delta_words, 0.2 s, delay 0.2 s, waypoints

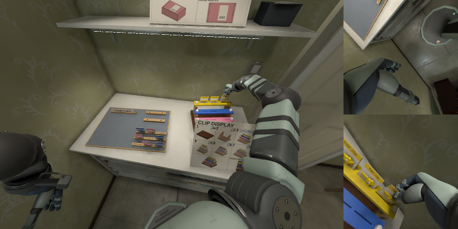R 384 505 653, 2 100 7, -2 -7 100, 0, tips 13 34 105, 20 44 106, 5 45 105, -9 36 47. L -317 381 2, -9 55 -83, 27 -79 -55, 81, tips 13 10 103, 18 -89 104, 3 -90 105, -11 -90 102. Base. Head -26 47. Camera 718, 0 73 68, 100 0 0

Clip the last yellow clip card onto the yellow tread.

R left 2 down 6 tipnear 1 cw 2 tipright 4 open 1t503511496i498493497m500496498r500500500 L left 1 tipaway 0 B500499500
